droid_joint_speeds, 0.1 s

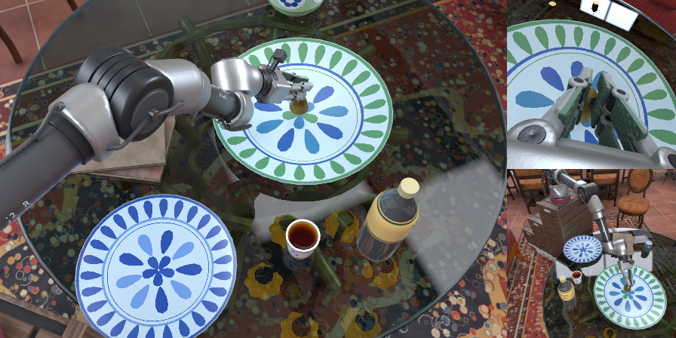R joints 18 85 62 -134 24 -29, 1093 -378 136, 60 -50 -62, -64 -77 0, 11. Camera 327 -534 1104, 46 17 -87, 34 -94 -1

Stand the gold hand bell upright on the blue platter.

[-0.08, -0.56, 1.05, -0.06, 0.49, 0.38, 1.00]
